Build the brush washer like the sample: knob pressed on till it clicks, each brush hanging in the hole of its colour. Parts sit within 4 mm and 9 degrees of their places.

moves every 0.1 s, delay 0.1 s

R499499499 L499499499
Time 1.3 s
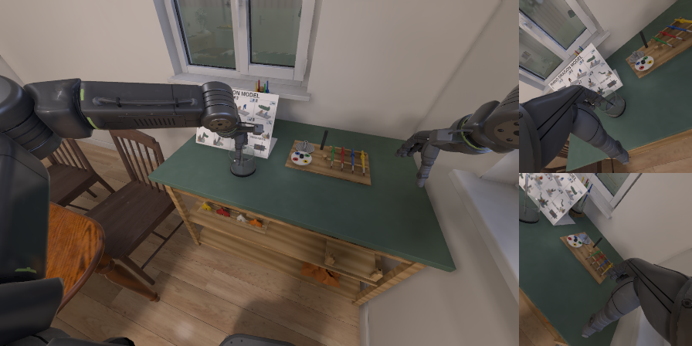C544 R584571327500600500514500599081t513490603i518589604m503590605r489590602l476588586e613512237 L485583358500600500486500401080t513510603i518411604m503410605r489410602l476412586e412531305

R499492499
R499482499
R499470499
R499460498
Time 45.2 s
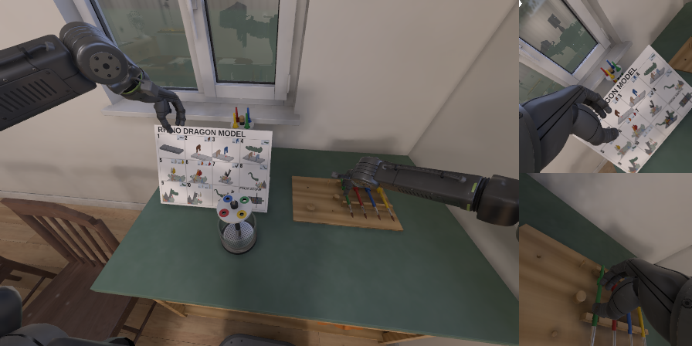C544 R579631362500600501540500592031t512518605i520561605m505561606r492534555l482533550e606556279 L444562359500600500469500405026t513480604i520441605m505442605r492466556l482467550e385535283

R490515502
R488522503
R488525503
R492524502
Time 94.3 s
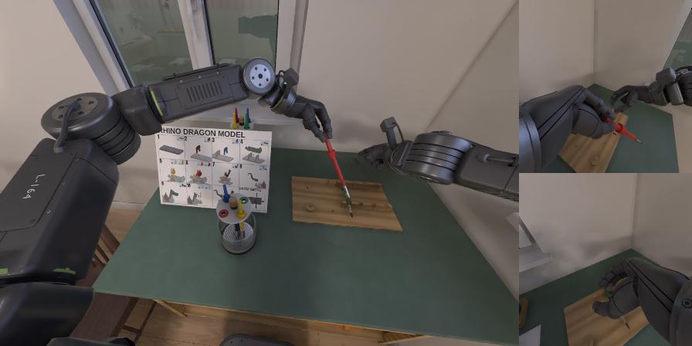C544 R568584348456574552583511554026t512520604i520558605m505558605r491534555l481533549e618542259 L533558340545574451425501434001t513469604i520457606m505455605r492466552l482466547e427536313

R517541522487518498500e479502536 L447462470517506513500e463466474
R517542522487518498500e477504536 L446464472517506513500e464472473
R516541522486518498500e475507536 L444466473517506514500e466477473
R516542521486518498500e474511536 L442470475517506514500e465482471
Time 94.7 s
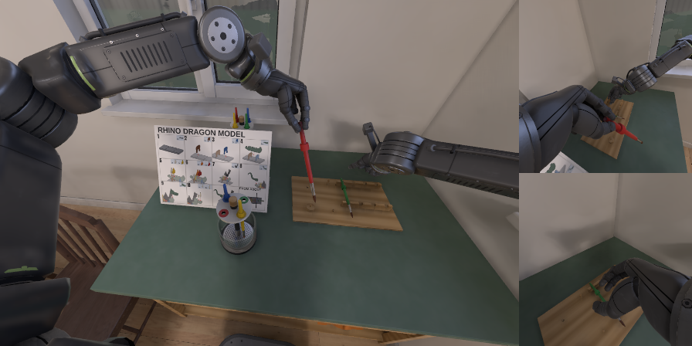C544 R575598356468582547593517533025t512520604i520558605m505558605r491534556l482533549e611543271 L515546331531589465421503439001t513469604i520457606m505455605r492466552l482466547e413524303

R517542521487518499500e472514535 L440474476517506514500e465488471
R518542520487519499500 L438482477517506514500e463495470
R518542520487518499500 L437490479517506514500e462502469
R516539518488517498500 L440502482516506513500e463509470
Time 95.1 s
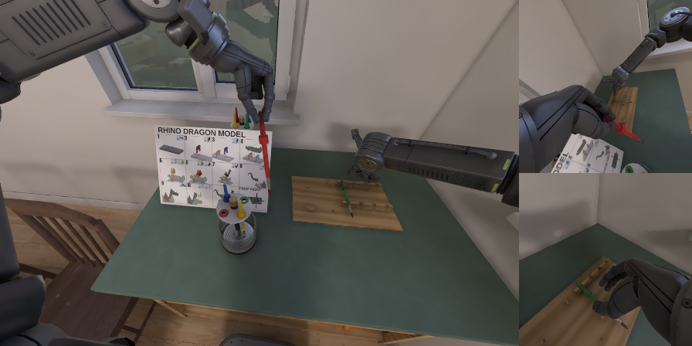C544 R581613363478590538598520509025t512520604i520558605m505558605r491534556l482533549e602548282 L494538324514598484417503445001t513469604i520457606m505455605r492466552l482466547e400522293

R514536516489515499500 L446510485514505512500e466514473
R511529511492511499500 L461515490510504509500e475514481
R507522506495507499500 L476515494506503506500
R504513502 L489510497
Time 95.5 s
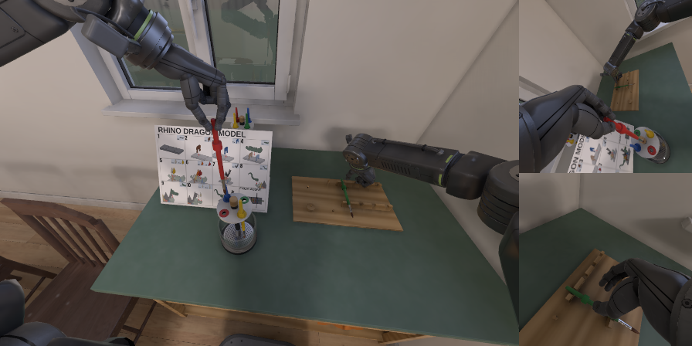C544 R587626368485594530598519491025t512520604i520558605m505558605r491534556l482533549e593555290 L477542320502600499414501449001t513469604i520457606m505455605r492466552l482466547e390527285

hold
L499501498
hold
hold
